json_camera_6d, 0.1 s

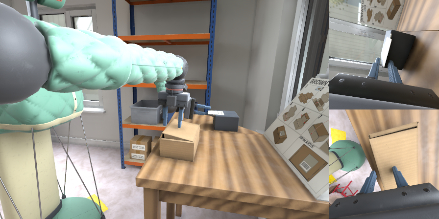R 30 53 690, -5 97 25, 96 11 -26, 46. L 230 6 953, 97 14 -18, -9 96 26, 24. Base. Camera 1110, 1 -97 -24
{"right": {"position": [0.030, 0.053, 0.690], "rotation": [0.283, -0.227, 0.932, 0.958, 0.114, -0.263], "gripper": 0.046}, "left": {"position": [0.230, 0.006, 0.953], "rotation": [-0.209, 0.234, -0.949, -0.091, 0.962, 0.258], "gripper": 0.024}, "base": [0.000, 0.000, 0.000]}

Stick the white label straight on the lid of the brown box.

{"right": {"position": [0.030, 0.061, 0.693], "rotation": [0.284, -0.232, 0.930, 0.947, 0.222, -0.234], "gripper": 0.046}, "left": {"position": [0.230, 0.006, 0.953], "rotation": [-0.208, 0.234, -0.950, -0.092, 0.962, 0.257], "gripper": 0.024}, "base": [0.000, 0.000, 0.000]}
